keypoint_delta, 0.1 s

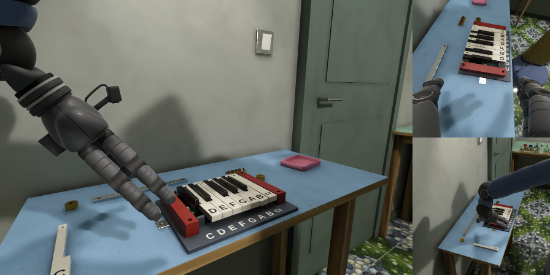R -125 153 357, 50 81 31, 57 -4 -82, 152, tips 0 -92 177, 15 91 178, -15 91 178. Base. Camera 1047, 0 20 98, 100 1 0

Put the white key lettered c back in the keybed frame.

R452501474497501499499499501t500500500i500499500m500500499 B500500500
